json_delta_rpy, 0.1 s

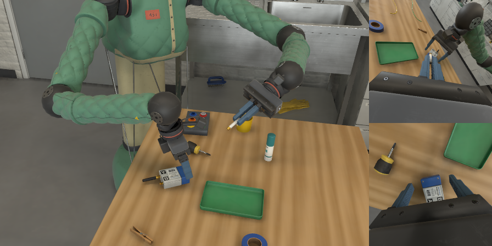R 921 -319 55, 5 24 -97, 98 -19 0, 90. L 958 -155 183, 8 -90 -42, -92 -23 31, 7. Camera 1660 -737 747, -73 42 -54, 50 87 0

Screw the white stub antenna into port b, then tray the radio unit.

{"right": {"position": {"x": -0.1, "y": -0.2, "z": -2.1}}, "left": {"grip": 0.00}}
